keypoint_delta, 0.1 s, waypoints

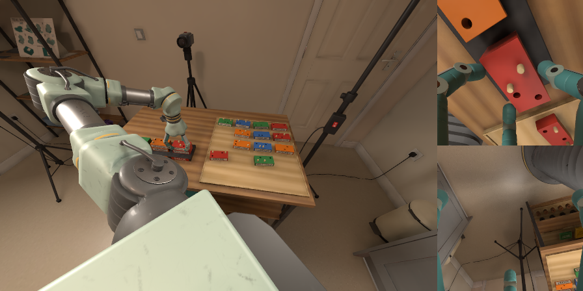R 379 281 -119, 0 100 0, -57 0 82, 142, tips 0 -82 147, 71 41 147, -71 41 147. L -187 502 504, -1 100 0, 15 0 99, 65, tips 0 44 147, 33 -21 147, -33 -20 146. Base. Head 55 45. Camera 576, 0 71 71, 100 0 0

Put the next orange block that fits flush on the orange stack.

R501500499499501500499500500 L519470501504500519500500477t500508499i511494500m489494500 B500499500 E497500
